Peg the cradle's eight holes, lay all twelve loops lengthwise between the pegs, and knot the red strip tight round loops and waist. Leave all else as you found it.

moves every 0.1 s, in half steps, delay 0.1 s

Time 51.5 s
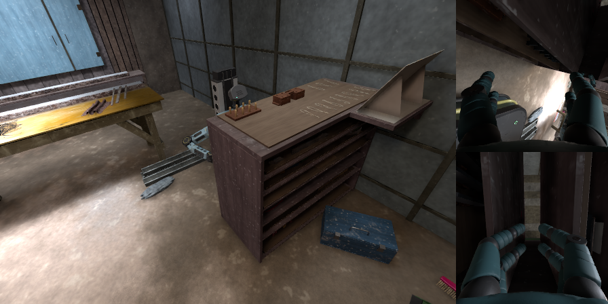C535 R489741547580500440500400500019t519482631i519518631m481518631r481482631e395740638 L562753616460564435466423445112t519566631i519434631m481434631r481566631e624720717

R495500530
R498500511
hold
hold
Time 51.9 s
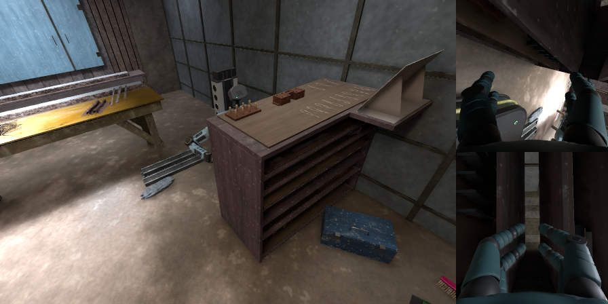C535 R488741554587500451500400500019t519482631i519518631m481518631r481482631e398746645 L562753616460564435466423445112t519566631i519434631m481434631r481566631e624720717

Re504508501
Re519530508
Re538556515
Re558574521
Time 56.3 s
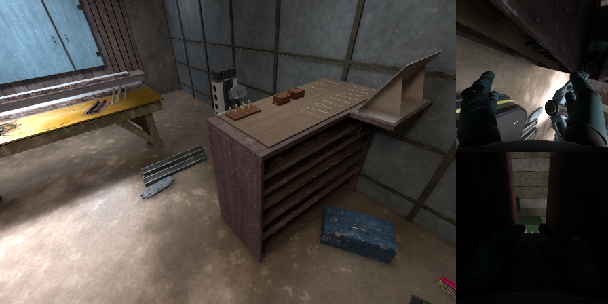C535 R520741486554499416499400501019t519482631i519518631m481518631r481482631e461765599 L562753616460564435466423446112t519566631i519434631m481434631r481566631e624720718

Re460488484
Re438478474
Re430468469
Re434464469
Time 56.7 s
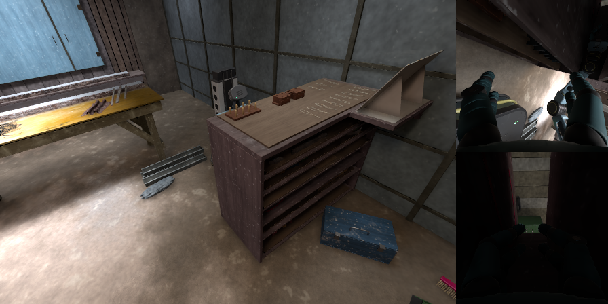C535 R520741486554499416499400501019t519482631i519518631m481518631r481482631e456763597 L562753616460564435466423445112t519566631i519434631m481434631r481566631e624720718

Re440460471
Re446458472
Re451456473
Re457454474
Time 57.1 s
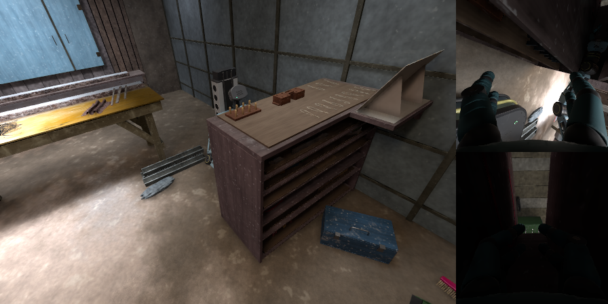C535 R520741486554499416500400501019t519482631i519518631m481518631r481482631e445757592 L562753616460564435466423445112t519566631i519434631m481434631r481566631e624720718

Re465458477
hold
hold
hold
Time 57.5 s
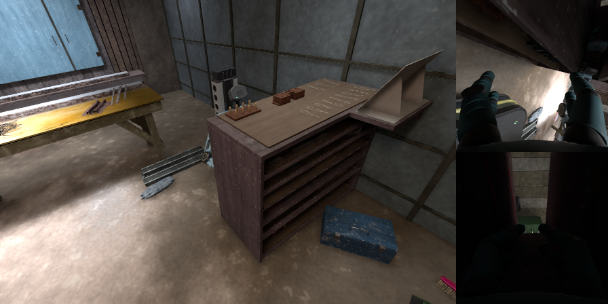C535 R520741486554499416500400501019t519482631i519518631m481518631r481482631e439750588 L562753616460564435466423445112t519566631i519434631m481434631r481566631e624720718

hold
R508500488502500501500
R514500475
R520500465
R523500465
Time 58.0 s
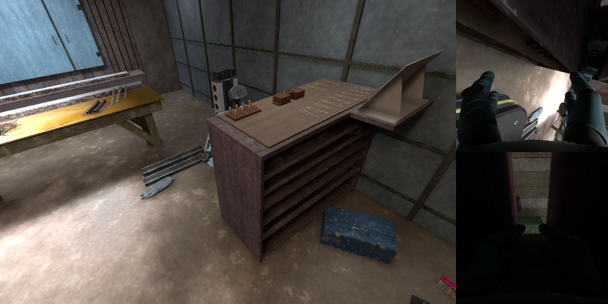C535 R521741484554500416500400500019t519482631i519518631m481518631r481482631e440749587 L562753616460564435466423445112t519566631i519434631m481434631r481566631e624720718

R524498463
R524498463
R524498463
R524498463
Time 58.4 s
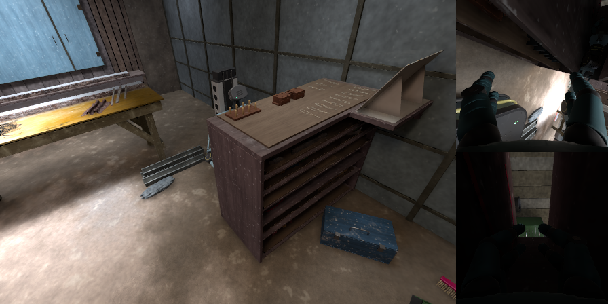C535 R525741477554500416500400500019t519482631i519518631m481518631r481482631e448747583 L562753616460564435466423445112t519566631i519434631m481434631r481566631e624720718

R526498464
R524498463
R524498463
R523498465t500493500i500507500m500506500r500494500
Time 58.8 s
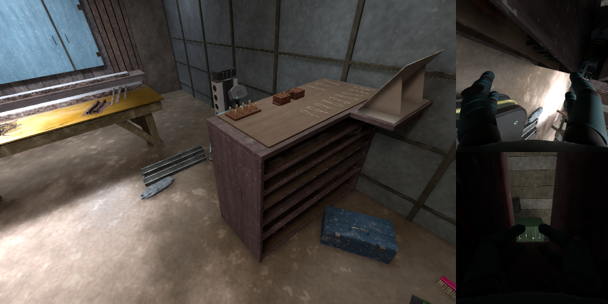C535 R530741471554500416500400500019t519482631i519518631m481518631r481482631e457742580 L562753616460564435466423445112t519566631i519434631m481434631r481566631e624720718

R515500477t500492500i500508500m500508500r500493500
R508502488
R501504498
R500504500
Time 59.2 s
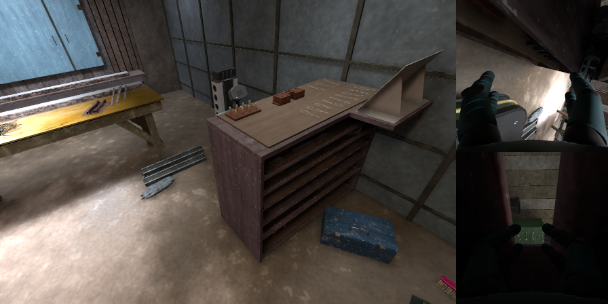C535 R533741466554500416500400500033t519475631i519524631m481524631r481476631e465737578 L562753616460564435466423445112t519566631i519434631m481434631r481566631e624720718

R499506502r500499500
R499508502
R499508502500500500500
Rr500498500
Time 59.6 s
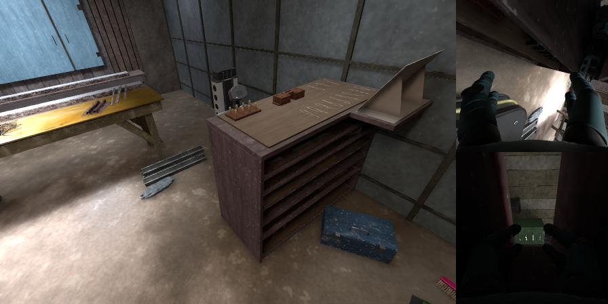C535 R533741466554500416500400500033t519476631i519525631m481526631r481476631e465737578 L562753616460564435466423446112t519566631i519434631m481434631r481566631e624720718

Rt500497500r500497500
hold
hold
R490506512t500496500r500496500
R481504526t500495501
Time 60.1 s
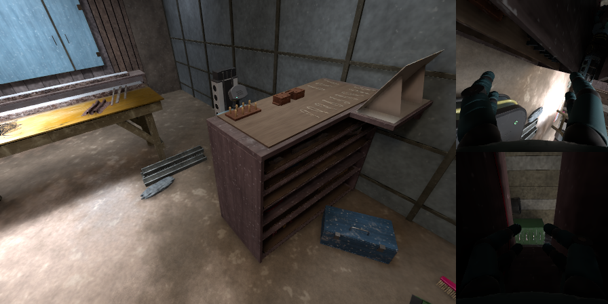C535 R533741466554501416501400500033t519476631i519525631m481526631r481476631e465737578 L562753616460564435466423446112t519566631i519434631m481434631r481566631e624720717

R472504539
R468504546r500496500
R466504549r500496500
R464504551
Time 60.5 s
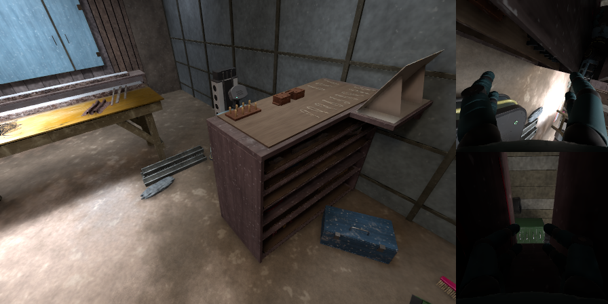C535 R530741471554501416500400499036t519474632i519525631m481526631r481475631e456742580 L562753616460564435466423446112t519566631i519434631m481434631r481566631e624720718

R466504552r500496500
R467504550t500498499
R467504550r500496500
R467504550t500499499
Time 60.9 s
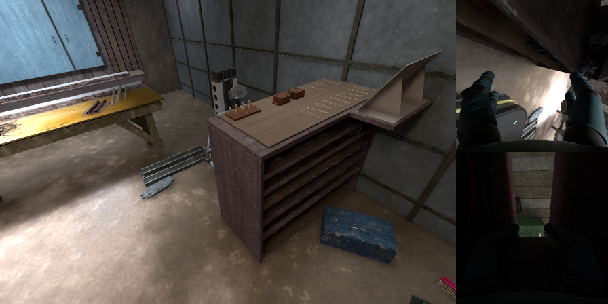C535 R524741480554501416500400500036t519473632i519525631m481526631r481475631e446748585 L562753616460564435466423446112t519566631i519434631m481434631r481566631e624720718

R466504552
R465504554
R463504557
R461504560e440508537
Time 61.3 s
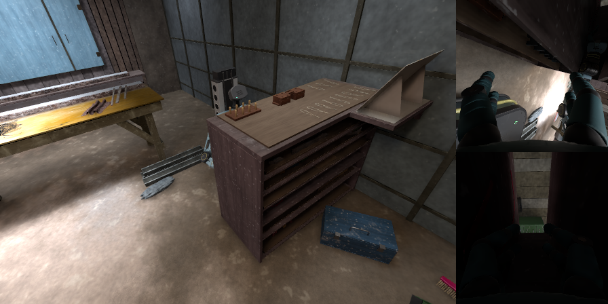C535 R518741488554501416500400500035t519474631i519525631m481526631r481474631e437751589 L562753616460564435466423446112t519566631i519434631m481434631r481566631e624720718

R458504564e438506541
R458504564
R458504564
R458504564t500498501
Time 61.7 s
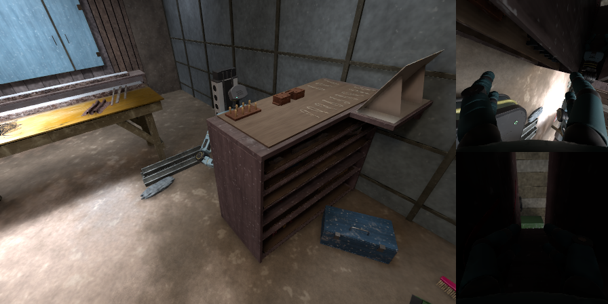C535 R512741498554500416500400500035t519474631i519525631m481526631r481474631e426752596 L562753616460564435466423446112t519566631i519434631m481434631r481566631e624720718

R457504565r500498501
R459504566
R460504565t500499500
R460502565t500499500r500498500
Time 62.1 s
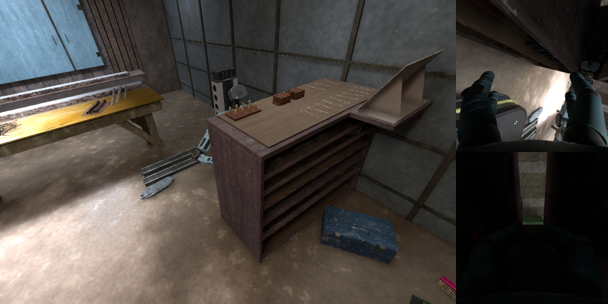C535 R504741509554501416500400500036t519474632i519525631m481526631r481474632e417752604 L562753616460564435466423446112t519566631i519434631m481434631r481566631e624720718

R458502564t500499500
R458502564r500499499
R458502564t500499500
R461502563
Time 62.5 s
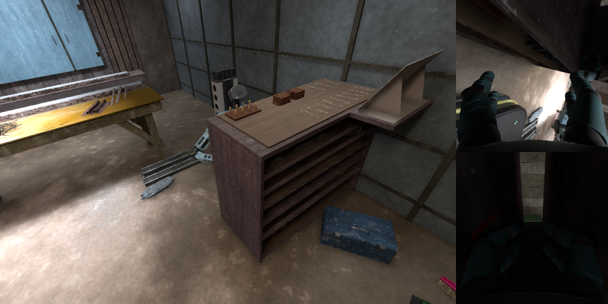C535 R498741520554501416500400499035t519474631i519525631m481526631r481474632e409751614 L562753616460564435466423446112t519566631i519434631m481434631r481566631e624720718

R466502556500498500500
R471502545500496500500
R475502539500494500500
R477502535498492499500
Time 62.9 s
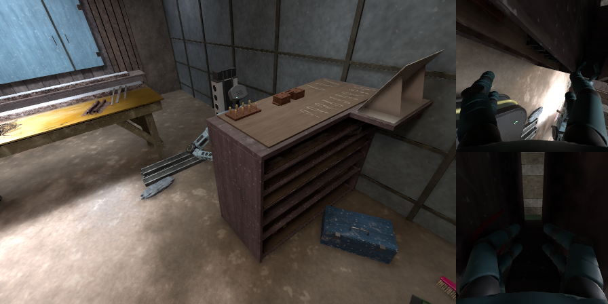C535 R492741530555501417500400499035t519474631i519525631m481526631r481475631e404750625 L562753616460564435466423446112t519566631i519434631m481434631r481566631e624720717

R477502535498492499500t500500499
R477502535498490499500r500497500
R478504538500484500500
R482504543498476499500
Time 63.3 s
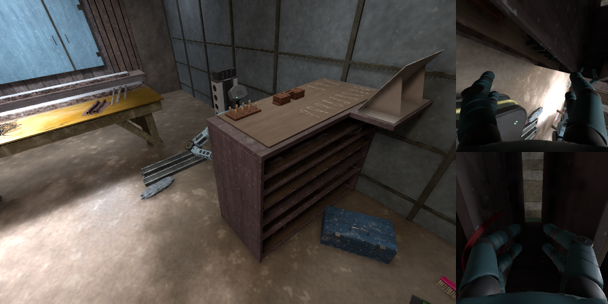C535 R488742535559501419500400499035t519474631i519525631m481526631r481474631e400747632 L562753616460564435466423445112t519566631i519434631m481434631r481566631e624720717

R482504546498470499500r500501500
R482508546500468500500
R483512541500472500500
R488520537500476500500
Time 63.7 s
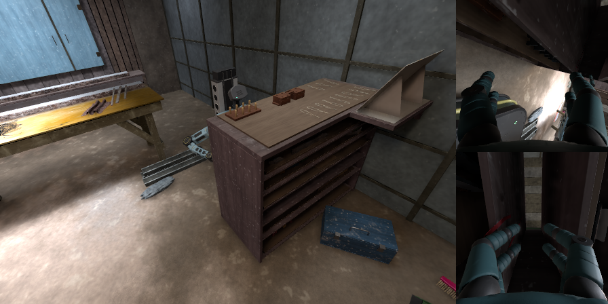C535 R484743543571500430500400500035t519474631i519525631m481526631r481473631e395739639 L562753616460564435466423446112t519566631i519434631m481434631r481566631e624720717

R489528531498484499500
R490536527500490500500
R489540524500492500500
R490542522500492500500
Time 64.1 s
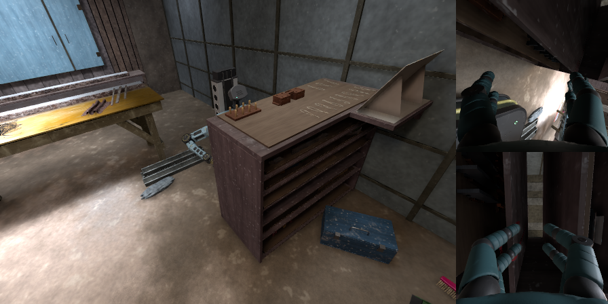C535 R483747549578500438500400500035t519474631i519525631m481526631r481474631e394736643 L562753616460564435466423445112t519566631i519434631m481434631r481566631e624720717

R490544522500492500500e509518523
R493540522500494500500e507516522
R495528516500496500500
hold
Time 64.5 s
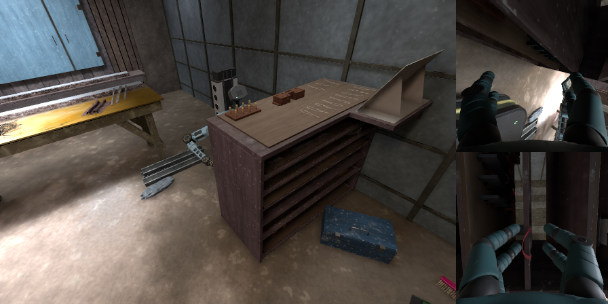C535 R481755553581500441500400500035t519474631i519525631m481526631r481474631e395739647 L562753616460564435466423445112t519566631i519434631m481434631r481566631e624720717

hold
hold
hold
hold
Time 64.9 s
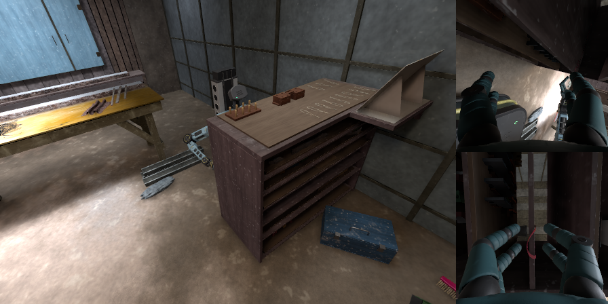C535 R481757554582500442500400500035t519474631i519525631m481526631r481474631e395739648 L562753616460564435466423445112t519566631i519434631m481434631r481566631e624720717

hold
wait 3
R503502492500502500500
R507504486500504500500
R509506482500506500500
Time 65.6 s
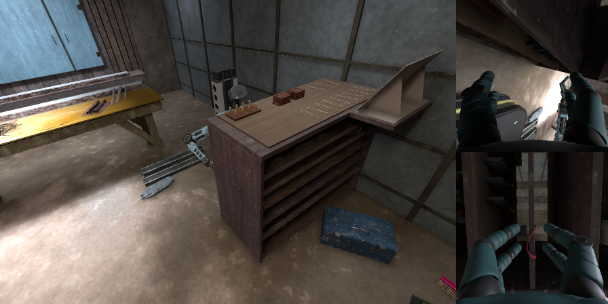C535 R481757553581500442500400500035t519474631i519525631m481526631r481474631e395739648 L562753616460564435466423445112t519566631i519434631m481434631r481566631e624720717

R511508483
R508506488500504500500
hold
hold
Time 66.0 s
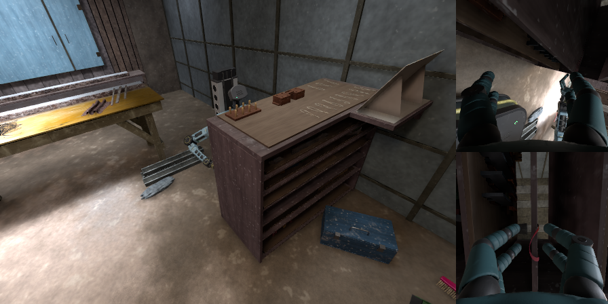C535 R483758550580500440500400500035t519474631i519525631m481526631r481474631e396742645 L562753616460564435466423445112t519566631i519434631m481434631r481566631e624720717

Rt500504500i500495500m500495500r500505500
R499496502
Rr500505500
Rt500504500i500495500m500495500r500505500
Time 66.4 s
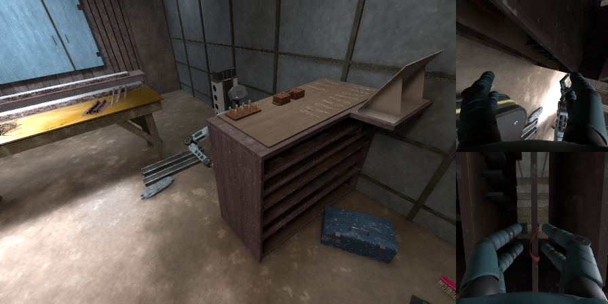C535 R482758550579500439500400500028t519477630i519522631m481522631r481478631e396742645 L562753616460564435466423445112t519566631i519434631m481434631r481566631e624720717

Ri500495500m500495500r500505500
Rt500504500m500495500r500505500
Rt500504500i500495500m500495500r500505500
Ri500496500m500495500r500505500
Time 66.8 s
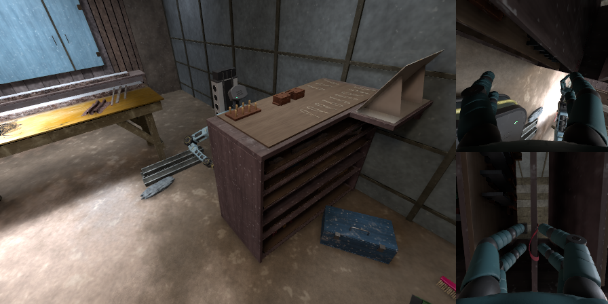C535 R482758550579500439500400500019t519482630i519517631m481517631r481483631e396742645 L562753616460564435466423445112t519566631i519434631m481434631r481566631e624720717

Rt500504500i500495500m500495500r500505500
Ri500495500m500495500r500505500
Rt500504500i500495500m500495500r500505500
Rt500504500i500495500m500495500r500505500
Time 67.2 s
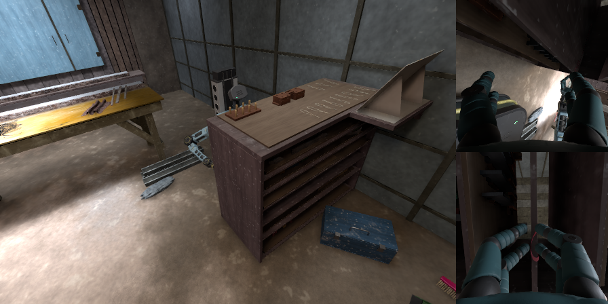C535 R482758550579500439500400500009t519486630i519511631m481511631r481489631e396742645 L562753616460564435466423445112t519566631i519434631m481434631r481566631e624720717

Ri500495500m500495500r500505500
Rt500504500i500495500m500495500r500505500
Rt500504501i500495500m500495500r500505500
Ri500495500m500493499r500506499
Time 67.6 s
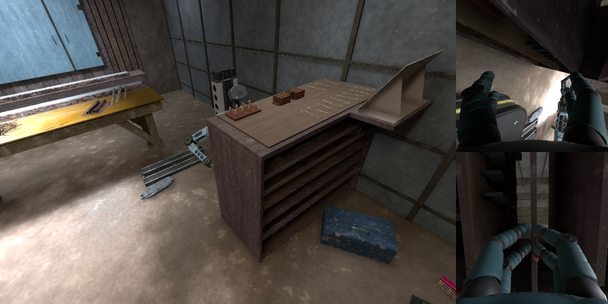C535 R482758550579500439500400500000t519491631i519506631m481508632r481492632e396742645 L562753616460564435466423445112t519566631i519434631m481434631r481566631e624720717

Rt500505500i500495500m500492499r500508499
R500498500t500506499m500496498r500504498
Rt500507499i500495499r500504498
R500496500t500507499
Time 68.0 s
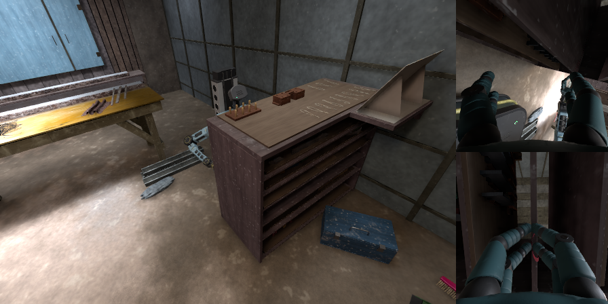C535 R482758550579500439500400500000t519493632i519506633m481508633r481492633e396742645 L562753616460564435466423445112t519566631i519434631m481434631r481566631e624720717

Rt500505497i500490495m500488495r500511495
Rt500510495i500482491m500481492r500519492
R499496502t500515492i500475486m500474487r500526487
Rt500516491i500474485m500473485r500527485
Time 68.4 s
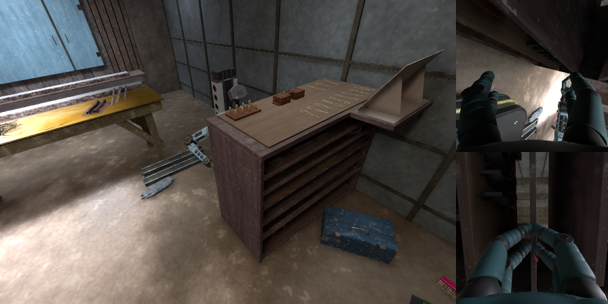C535 R482758550579500439500400500000t519494632i519505633m481507633r481493633e396742645 L562753616460564435466423445112t519566631i519434631m481434631r481566631e624720717

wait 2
Rt500515492
hold
R501496503500498500500
R505484515500488500500
R510470528500476500500
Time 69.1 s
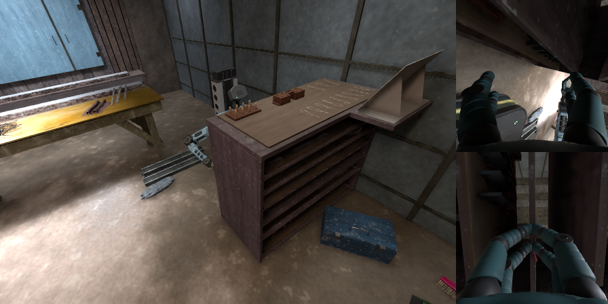C535 R482757551580500440500400500000t519495631i519505633m481507633r481493633e396741645 L562753616460564435466423445112t519566631i519434631m481434631r481566631e624720717

R518464538500468500500e481456481
R528466542500466500500e488468478
R538472544500470500500e497492486
R549480546498476499500e503510492
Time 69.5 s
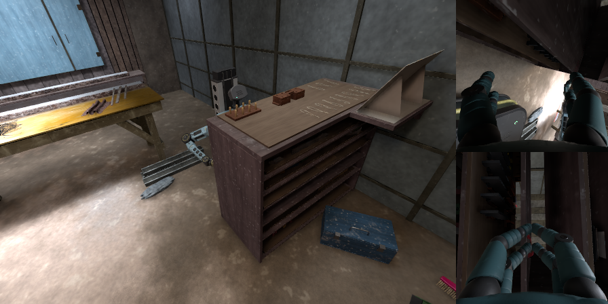C535 R486752557589501455500400499000t519495631i519505633m481507633r481493633e393735643 L562753616460564435466423445112t519566631i519434631m481434631r481566631e624720717

R559486548498482499500e507516490
R565492547500484500500e505512482
R567492548500484500500
R567494548500484500500
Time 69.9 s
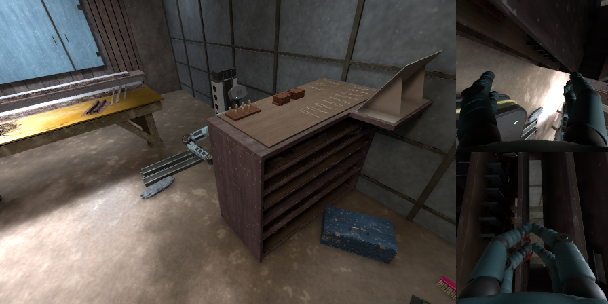C535 R497749566594500466500400500000t519495631i519505633m481507633r481493633e394736641 L562753616460564435466423445112t519566631i519434631m481434631r481566631e624720717

R568492549500482500500
R568494549500482500500
R568494549500482500500
R567494548500484500500
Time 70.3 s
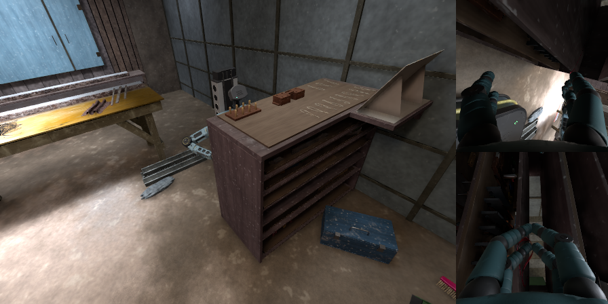C535 R509748574597500475500400499000t519495631i519505633m481507633r481493633e394737634 L562753616460564435466423445112t519566631i519434631m481434631r481566631e624720717

R567494548500484500500
R567494548499484502500
R567494548499484502500
R563494546499484502500
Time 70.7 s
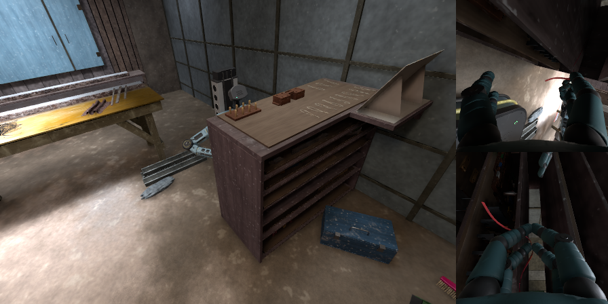C535 R521748583599500484500400500000t519495631i519505633m481507633r481493633e397738624 L562753616460564435466424445112t519566631i519434631m481434631r481566631e624720717

R544496531500488500500
hold
hold
hold
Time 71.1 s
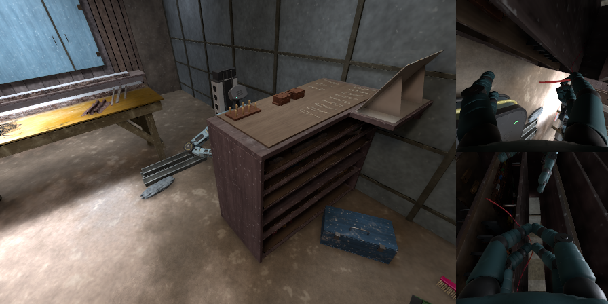C535 R528747588600500490500400500000t519495631i519505633m481507633r481493633e401739615 L562753616460564435466423445112t519566631i519434631m481434631r481566631e624720717

hold
hold
hold
hold
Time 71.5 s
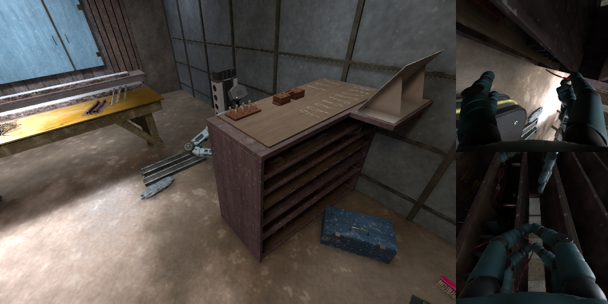C535 R528747588600500491500400500000t519495631i519505633m481507633r481493633e401739615 L562753616460564435466423445112t519566631i519434631m481434631r481566631e624720717

R501498503
hold
hold
hold
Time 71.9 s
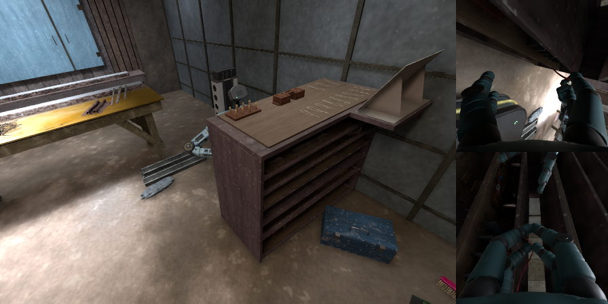C535 R528747588600500491500400500000t519495631i519505633m481507633r481493633e401739615 L562753616460564435466423445112t519566631i519434631m481434631r481566631e624720717

R500496500 L500494500
R500488500e500488500 L500486500e500488500
R500476500e500478500 L500476500e500476500
R499466502e501466503 L499468502e500466500
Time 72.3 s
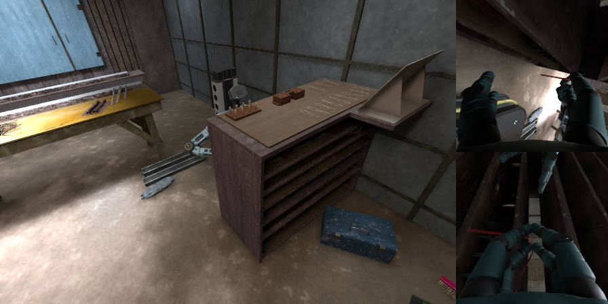C535 R528746588600500491500400500000t519495631i519505633m481507633r481493633e401738615 L562752616460564435466423445112t519566631i519434631m481434631r481566631e624720717

R499458502e499458502 L499460502e500458500
R499450502e500450500 L499450502e500452500
R500442500e499444497 L500440500e500446500
R500434500e499438494 L500432500e501442498
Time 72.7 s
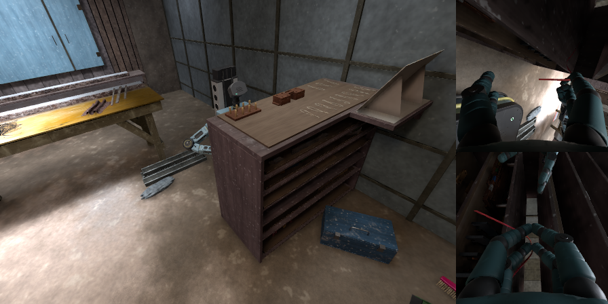C535 R528738588600500491500400500000t519495631i519505633m481507633r481493633e401731615 L562744616460564435466423445112t519566631i519434631m481434631r481566631e624713717

R500434500e498440496 L500436500e501442498
R499440502e498444499 L499442502e500446500
R499446502e500448500 L499448502e500448500
R499452502e501452503 L499450502e500450500
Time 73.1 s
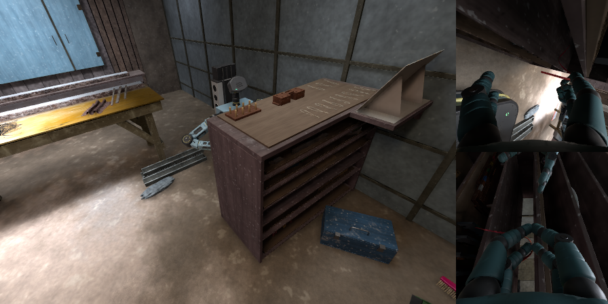C535 R528727588600500491500400500000t519495631i519505633m481507633r481493633e400721614 L562734616460564435466424445112t519566631i519434631m481434631r481566631e624703717

R500450500e502450501 L500450500e500450500
R500444500e500446500 L500444500e500446500
R500442500e498442499 L500442500e500444500
R499442502e500442500 L499440502e500444500
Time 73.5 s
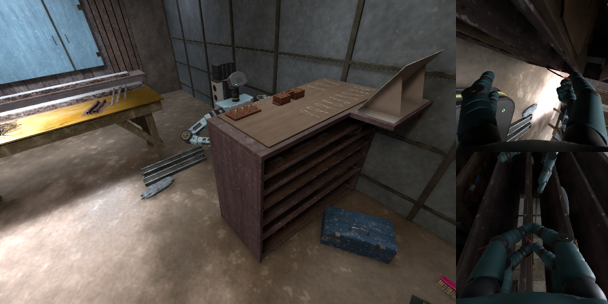C535 R528718588600500491500400500000t519495631i519505633m481507633r481493633e400712615 L562724616460564435466423445112t519566631i519434631m481434631r481566631e624694717

R499446502e499446502 L499446502e500444500
R499446502e500448500 L499446502e500446500
R499448502e500450500 L500448500e500448500
R499448502e500450500 L500450500e500450500
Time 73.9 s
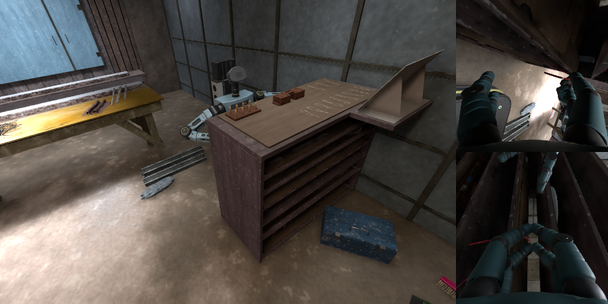C535 R528709588600500491500400500000t519495631i519505633m481507633r481493633e400702615 L562715616460564435466423445112t519566631i519434631m481434631r481566631e624684717

R499450502e500452500 L500452500e500450500
R500452500e500454500 L499452502e500452500
R500452500e500454500 L499452502e500454500
R500450500e500450500 L499450502e500452500
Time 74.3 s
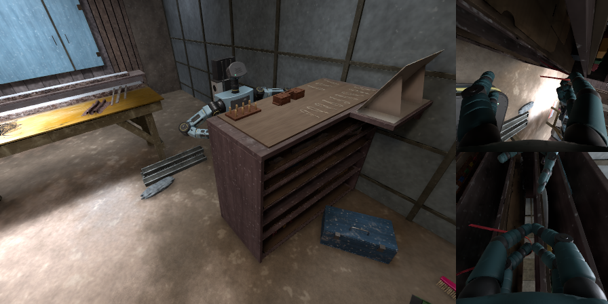C535 R528700588600500491500400500000t519495631i519505633m481507633r481493633e400693615 L562706616460564435466423445112t519566631i519434631m481434631r481566631e624675717

R499448502e500448500 L499448502e500450500
R499446502e500448500 L499446502e500448500
R499448502e500450500 L499448502e500450500
R499450502e500450500 L500450500e500450500
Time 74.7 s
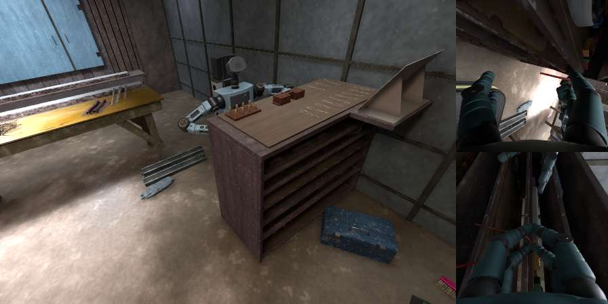C535 R528691588600500491500400500000t519495631i519505633m481507633r481493633e400685615 L562697616460564435466423445112t519566631i519434631m481434631r481566631e624667717

R499450502e500450500 L502450501e500450500
R499452502e500452500 L502450501e500450500
R500452500e500454500 L499452502e500452500
R500452500e500454500 L499452502e500452500
